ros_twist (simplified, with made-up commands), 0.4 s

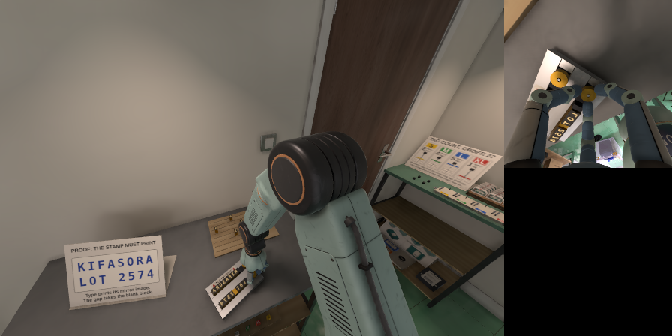R 373 49 40, -1 0 -100, -92 -40 1, 24, tips 0 -20 146, 17 10 146, -18 10 147. Base. Camera 54 178 726, 80 -31 -52, -36 -93 0

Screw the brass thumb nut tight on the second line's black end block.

twist: {linear: {x: 0.000, y: 0.001, z: 0.014}, angular: {x: 0.00, y: 0.00, z: 0.86}}
gripper: {position: 0.028}
thumb: {thumb_x: 0.000, thumb_y: -0.002, thumb_z: 0.003}
index: {index_x: 0.003, index_y: 0.003, index_z: 0.001}
middle: {middle_x: -0.004, middle_y: 0.003, middle_z: 0.001}
cmd_vel: {linear: {x: 0.000, y: 0.000}, angular: {z: 0.000}}
